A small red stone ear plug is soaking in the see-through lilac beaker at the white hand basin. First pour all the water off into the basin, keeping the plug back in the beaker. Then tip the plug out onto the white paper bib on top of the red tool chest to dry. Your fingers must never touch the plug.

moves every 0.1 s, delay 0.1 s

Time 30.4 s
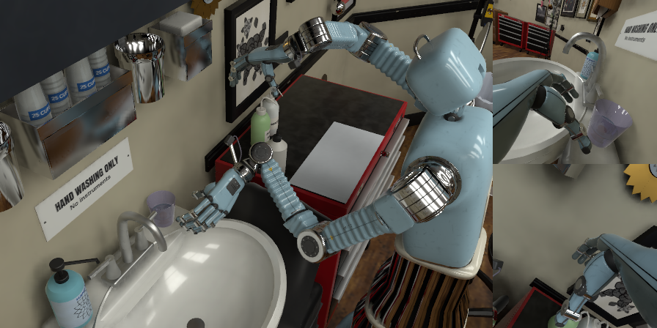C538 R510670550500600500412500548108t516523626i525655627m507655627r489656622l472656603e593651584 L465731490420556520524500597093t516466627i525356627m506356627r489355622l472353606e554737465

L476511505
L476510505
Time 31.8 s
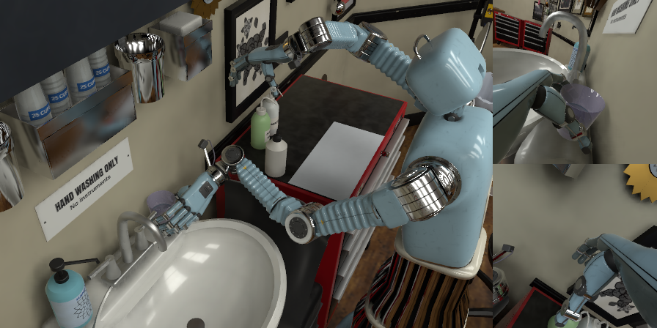C538 R510670550500600500412500548108t516523626i525655627m507655627r489656622l472656603e593651584 L447738494420556520524500597093t516466627i525356627m506356627r489355622l472353606e546727472

Lt500495500i500506500m500505500r500505500l500505500
Lt500495500i500506500m500505500r500505500l500505500
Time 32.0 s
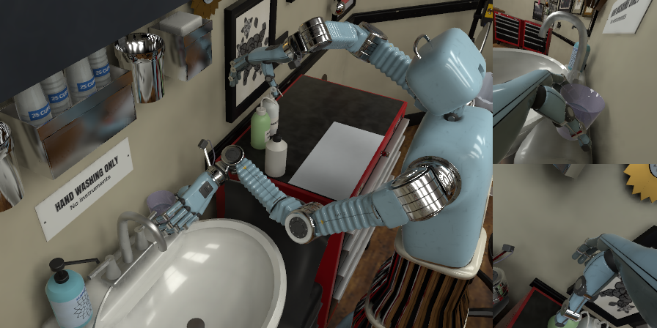C538 R510670550500600500412500548108t516523626i525655627m507655627r489656622l472656603e593651584 L447738494420556520524500597084t516462627i525361627m506360627r489360622l472358606e546726472

Lt499500500i500506500m500505500r500505500l500505500
Lt500502500i500506500m500505500r500505500l500504500
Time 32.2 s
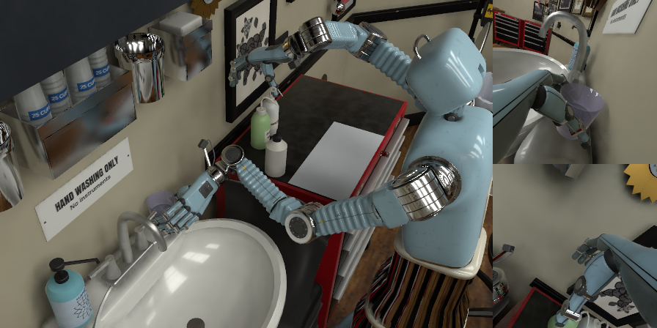C538 R510670550500600500412500548108t516523626i525655627m507655627r489656622l472656603e593651584 L447738494420556520524500597078t516458627i525364627m506363627r489362622l472361607e546726472

Li500500501m500505501r500505500l500504500
Lm500505500r500505500l500504500
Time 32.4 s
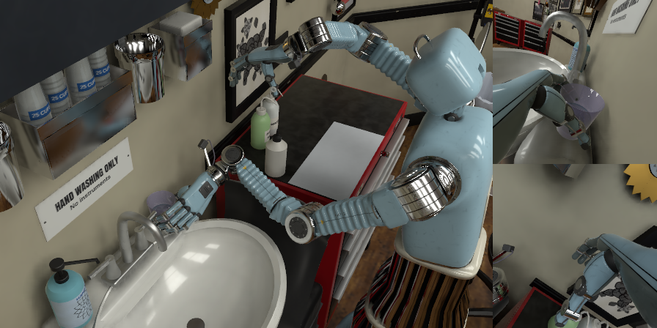C538 R510670550500600500412500548108t516523626i525655627m507655627r489656622l472656603e593651584 L447738494420556520524500597078t516461627i525367627m506366627r489365622l472363607e546726472

Li500498500m500505500r500505500l500504500
Lt500499500i500501500m501500500r500504500l500503500
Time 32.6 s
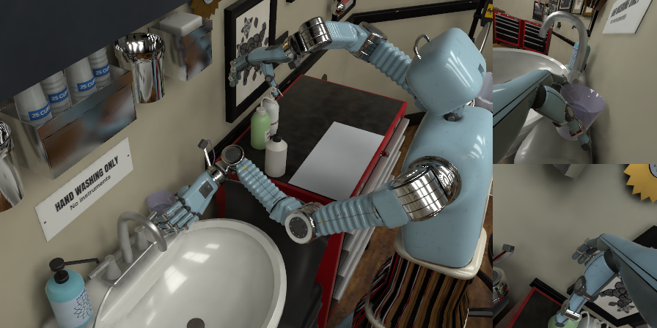C538 R510670550500600500412500548108t516523626i525655627m507655627r489656622l472656603e593651584 L447738494420556520524500597078t516461627i525365628m506368627r489369622l472366607e546726472

Lt500495501i500504500m500501500
Lt500491501i500507500m500502500
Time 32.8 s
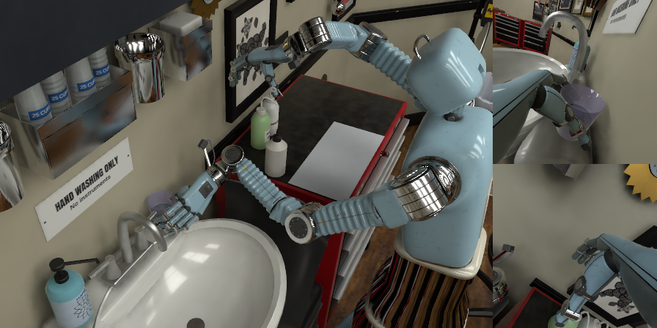C538 R510670550500600500412500548108t516523626i525655627m507655627r489656622l472656603e593651584 L447738494420556520524500597078t516461627i525366627m507369627r489371622l472368607e546727472

Lt500490501i500508500m500504500r500501500l500501500
L501499500t500491501r500502500l500502500
